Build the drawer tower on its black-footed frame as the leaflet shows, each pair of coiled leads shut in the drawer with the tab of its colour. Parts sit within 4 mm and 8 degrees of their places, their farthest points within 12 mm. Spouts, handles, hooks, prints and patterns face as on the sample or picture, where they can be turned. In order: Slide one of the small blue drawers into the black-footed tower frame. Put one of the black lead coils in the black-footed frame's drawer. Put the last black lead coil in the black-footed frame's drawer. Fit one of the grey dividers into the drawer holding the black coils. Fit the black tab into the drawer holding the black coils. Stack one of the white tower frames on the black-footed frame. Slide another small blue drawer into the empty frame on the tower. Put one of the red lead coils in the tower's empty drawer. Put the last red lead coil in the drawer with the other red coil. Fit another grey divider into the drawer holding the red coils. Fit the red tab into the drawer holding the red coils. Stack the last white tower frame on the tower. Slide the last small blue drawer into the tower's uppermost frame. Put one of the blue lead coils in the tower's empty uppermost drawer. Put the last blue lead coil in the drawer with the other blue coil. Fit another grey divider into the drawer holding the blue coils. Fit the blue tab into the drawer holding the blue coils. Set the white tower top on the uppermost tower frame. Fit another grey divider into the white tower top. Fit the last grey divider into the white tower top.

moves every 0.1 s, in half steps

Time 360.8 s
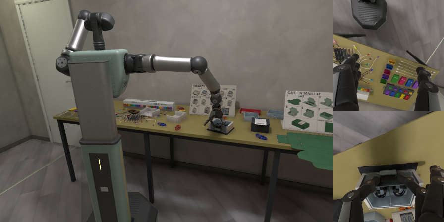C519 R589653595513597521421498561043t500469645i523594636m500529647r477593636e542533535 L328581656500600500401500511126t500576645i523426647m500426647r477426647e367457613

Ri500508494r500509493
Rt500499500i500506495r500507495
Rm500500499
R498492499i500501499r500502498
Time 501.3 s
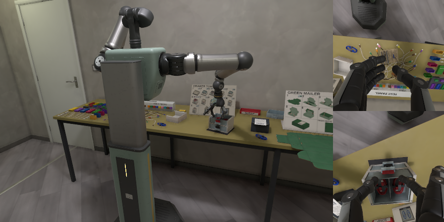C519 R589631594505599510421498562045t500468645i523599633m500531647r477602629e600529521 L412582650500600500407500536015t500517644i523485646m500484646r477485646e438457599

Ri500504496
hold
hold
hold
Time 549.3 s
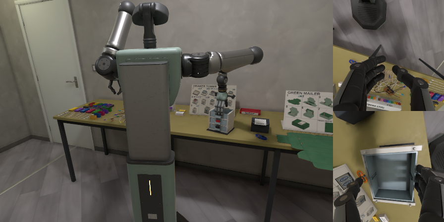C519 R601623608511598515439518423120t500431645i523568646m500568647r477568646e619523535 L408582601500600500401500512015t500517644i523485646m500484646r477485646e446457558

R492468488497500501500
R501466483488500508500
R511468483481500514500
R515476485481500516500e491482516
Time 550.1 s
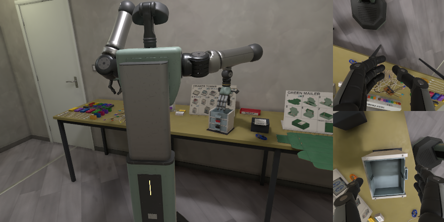C519 R603616603499600500438499421120t500431645i523568647m500568647r477568646e618520535 L408582601500600500401500512015t500517644i523485646m500484646r477485646e446456559

hold
hold
R497494481500504500500t500502500i500499500m500498500r500497500
R497490460500506500500t500505500i500496500m500495500r500494500
R507488431501508498500t500509500i500492500m500492500r500491500
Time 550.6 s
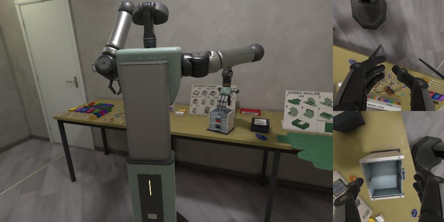C519 R603615599499600499436499423116t500433645i523567647m500566647r477565646e620520532 L408582601500600500401500512015t500517644i523485646m500484646r477485646e446456559

R519490411501512498500t500511500i500490500m500490500r500490500
R537500405500516500500t500509500i500489499m500490499r500489500
R552512411500520500500t500507500i500489499m500489500r500489500
R564522418500520500500t500505500i500489500m500489500r500489500
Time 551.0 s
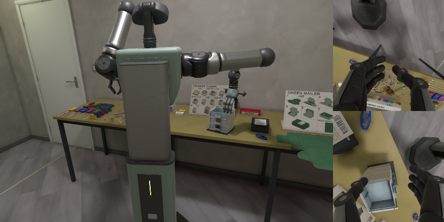C519 R611615580499600500428500431093t500443645i523553646m500554646r477552646e625526511 L408582601500600500401500512015t500517644i523485646m500484646r477485646e446456559

R569528427498518499500t500506500i500495500m500494500r500494500
R574532431498518499500t500507500i500494500m500495500r500495500
R577534434499518497500t500508500m500496500
R579540439501518498500t500501500r500496500
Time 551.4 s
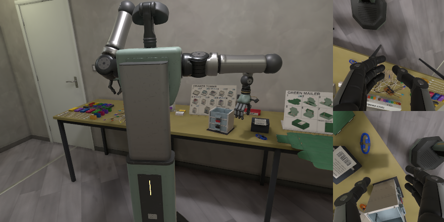C519 R627623565499600500419499441079t500450645i523546646m500546646r477545646e625532495 L408582601500600500401500512015t500517644i523485646m500484646r477485646e446456559

R579548450501518498500t500510500i500492500m500491500r500492500
R579558465501518498500t500500499i500499500m500499500r500499500
R576566479499516497500t500503500r500502500
R571572495499514497500
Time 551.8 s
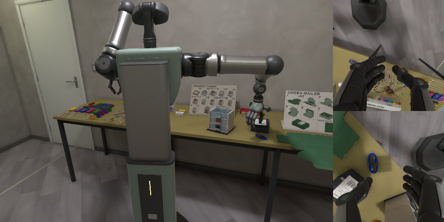C519 R644636557499600500412499452072t500453645i523543646m500542647r477542646e624533494 L408582601500600500401500512015t500517644i523485646m500484646r477485646e446456559

R562568506501514498500
R547554506501512498500t500501500
R529536503501508498500
R513516501
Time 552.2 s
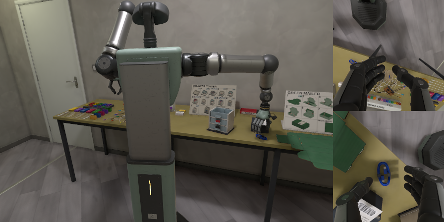C519 R656648559500600499408499460072t500454645i523544646m500543646r477544646e625533506 L408582601500600500401500512015t500517644i523485646m500484646r477485646e446456559

hold
R498496499
hold
hold
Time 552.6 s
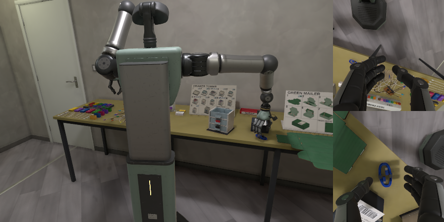C519 R656649559500600500408500460072t500454645i523544646m500544646r477544646e625533506 L408582601500600500401500512015t500517644i523485646m500484646r477485646e446456559

hold
hold
R493508506
R490522513502498501500
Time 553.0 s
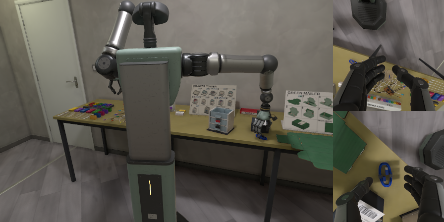C519 R656650560500600500408500460072t500454645i523544646m500544646r477544646e625533507 L408582601500600500401500512015t500517644i523485646m500484646r477485646e446456559

R489532515500496500500e495518533
R493536512e494522530
R496532505500498500500
R497522501
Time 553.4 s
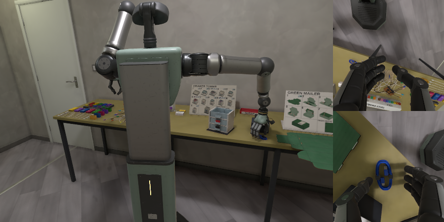C519 R655657563500600500409500458072t500454645i523544646m500544646r477544646e624537513 L408582601500600500401500512015t500517644i523485646m500484646r477485646e446457559

R497510497
hold
hold
R498498499
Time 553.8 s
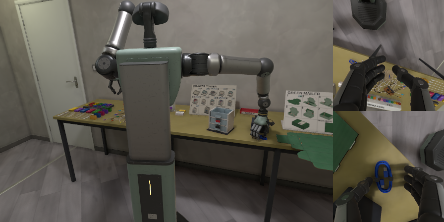C519 R655659562500600500409500458072t500454645i523544646m500544646r477544646e624537514 L408582601500600500401500512015t500517644i523485646m500484646r477485646e446456559

hold
hold
hold
R499498497
R499500497
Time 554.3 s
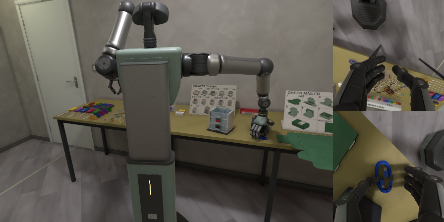C519 R655659563500600500409500458072t500454645i523544646m500544646r477544646e624537514 L408582601500600500401500512015t500517644i523485646m500484646r477485646e446456559

hold
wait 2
Rt500503500i500496500m500496500r500496500
Rt500507500i500493500m500493500r500493500
Rt500510500i500490500m500490500r500490500
